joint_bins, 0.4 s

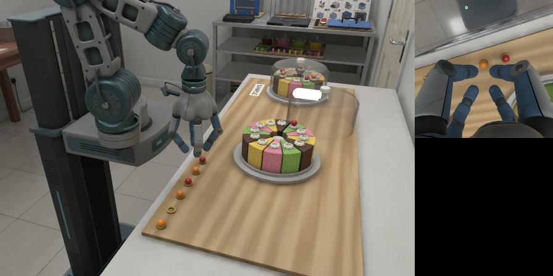R joints 64 -78 -20 145 0 54 -14, 328 -101 99, 1 0 -100, 88 48 1, 34, tips 0 -27 158, 26 0 158, 0 26 158, -26 0 157. Torso joints 586. Base. Camera 622 -848 574, -29 82 -49, 94 33 0

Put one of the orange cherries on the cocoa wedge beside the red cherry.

138 118 139 129 128 116 128 54 128 128 128 128 128 128 128 128 128 128 128 128 127 128 128 128
